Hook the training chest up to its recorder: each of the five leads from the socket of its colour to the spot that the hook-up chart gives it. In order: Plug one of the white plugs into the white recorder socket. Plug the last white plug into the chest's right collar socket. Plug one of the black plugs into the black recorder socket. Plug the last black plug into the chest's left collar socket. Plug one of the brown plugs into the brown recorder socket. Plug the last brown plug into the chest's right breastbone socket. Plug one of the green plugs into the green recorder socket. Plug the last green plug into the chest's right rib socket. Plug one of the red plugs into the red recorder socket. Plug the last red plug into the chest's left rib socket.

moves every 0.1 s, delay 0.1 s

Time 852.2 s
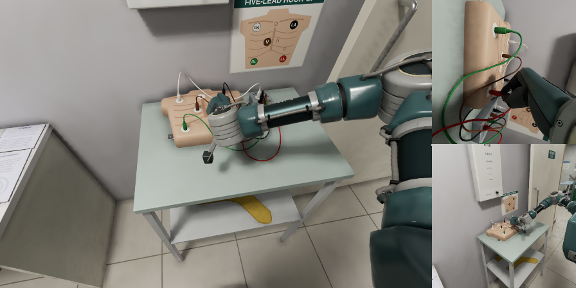C549 R511608371554560558428498569000t508547622i517550625m507545563r490543556l478541551e577545313 E490550

R500499499t507489502i499507499m500499509r500498509l501498506
R500499498t507484503i498514501m500501508r500499506l500498505
Rt507483503i498515501m500500506r500499503
Ri499510501m500499503r500500502l500500502
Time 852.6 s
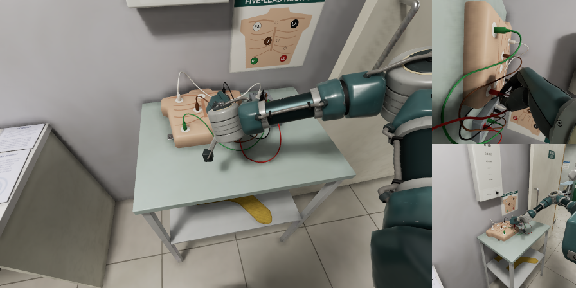C550 R511608370554562557428500569001t514536624i516558625m507544571r490541563l478539556e577543312 E490550

Rt501496500i500503500m500499502
Rt500501500l501500502
Rr500500502
Rt499501500r500499501l500500502
Rr500499501
Rl500500501
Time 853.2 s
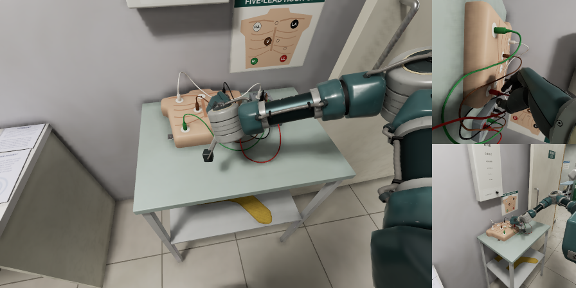C550 R512608370555562556428500569009t515530625i516564625m507544574r490540566l479539559e577543312 E490550

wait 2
R498497497
R497496496t500503500i500497500
R497496496t500505500i500495500
Rt500505500i500495500
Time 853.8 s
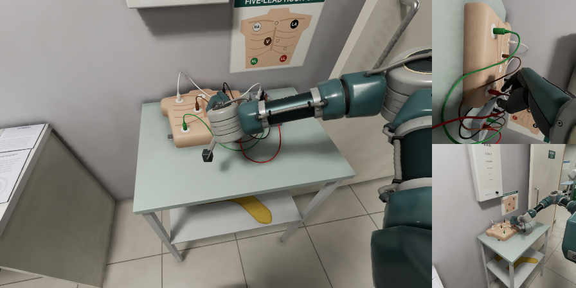C550 R511607369555562556428500570008t515530624i516563626m507544574r490540566l479539560e577543312 E490550

Rt500505500i500494500
Rt500505500i501495500
Rt500505500i501494500
Rt500505500i501494500
